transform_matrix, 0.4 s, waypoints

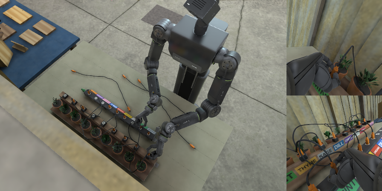R 526 -50 63, 72 49 -50, 57 -82 2, 2, tips 15 28 90, 15 48 92, 6 38 52, -8 36 47, -18 36 42. L 656 94 118, 74 -51 -43, -57 -82 -1, 2, tips 15 -29 90, 16 -49 91, 6 -38 53, -8 -37 47, -19 -35 43. Base. Camera 908 244 1314, -41 -29 -87, -58 81 0
right matrix: 0.402 0.569 0.717 0.526 0.296 -0.822 0.486 -0.050 0.867 0.017 -0.499 0.063; gripper: 0.002; thumb: 0.015 0.028 0.090; index: 0.015 0.048 0.092; middle: 0.006 0.038 0.052; ring: -0.008 0.036 0.047; little: -0.018 0.036 0.042
left matrix: 0.349 -0.573 0.742 0.656 -0.251 -0.820 -0.515 0.094 0.903 -0.007 -0.430 0.118; gripper: 0.002; thumb: 0.015 -0.029 0.090; index: 0.016 -0.049 0.091; middle: 0.006 -0.038 0.053; ring: -0.008 -0.037 0.047; little: -0.019 -0.035 0.043
base: 0.000 0.000 0.000

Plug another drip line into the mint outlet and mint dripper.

right matrix: 0.402 0.569 0.717 0.528 0.296 -0.822 0.487 -0.050 0.866 0.017 -0.499 0.059; gripper: 0.000; thumb: 0.016 0.040 0.085; index: 0.018 0.037 0.086; ring: -0.008 0.036 0.046; little: -0.018 0.035 0.043
left matrix: 0.352 -0.573 0.740 0.656 -0.251 -0.820 -0.515 0.094 0.902 -0.004 -0.432 0.114; gripper: 0.000; thumb: 0.018 -0.051 0.076; index: 0.020 -0.029 0.075; ring: -0.008 -0.036 0.046
